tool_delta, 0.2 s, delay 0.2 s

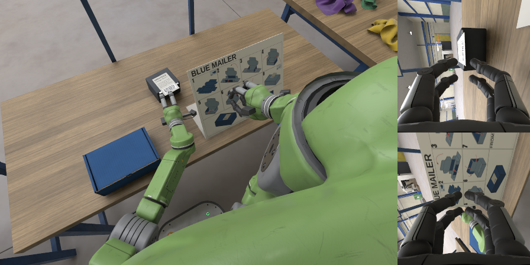R 125 497 382, -37 64 67, 31 77 -56, 4, tips 18 -10 146, 18 10 146, -18 10 146, -18 -10 147. L -134 660 497, -32 22 92, 7 98 -21, 22, tips 19 19 147, 18 -19 147, -18 -19 147, -18 19 147. Base. Camera 1547, 0 89 46, 100 0 0

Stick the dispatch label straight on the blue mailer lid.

R500500500500500500501t500500500i500500500m500500500r500500500 L529499537500500500500t499499499i500500500m500500500r500500500 B500500500
